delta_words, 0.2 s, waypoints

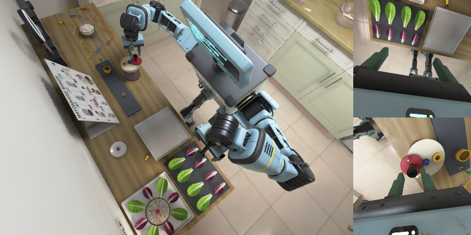R -169 789 731, 0 100 0, -95 0 -30, 40. L 177 636 147, 0 100 0, -58 0 81, 110. Base. Camera 1819, 9 92 38, 99 -10 0

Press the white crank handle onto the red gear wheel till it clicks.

R left 10 up 3 away 26 cw 2 L right 0
